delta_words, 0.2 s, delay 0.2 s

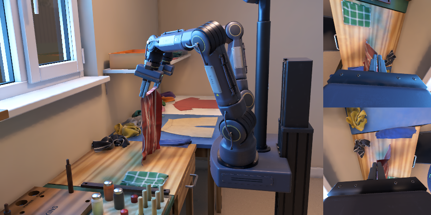R -35 254 1567, -32 94 8, 91 33 -24, 3. L -90 255 1352, -33 94 9, -91 -34 22, 3. Base. Camera 1353, -1 23 97, 100 4 0

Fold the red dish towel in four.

R right 38 down 22 near 8 tipnear 1 tipright 4 open 3 L right 38 down 21 near 8 tipnear 1 tipright 4 open 2 B500500500
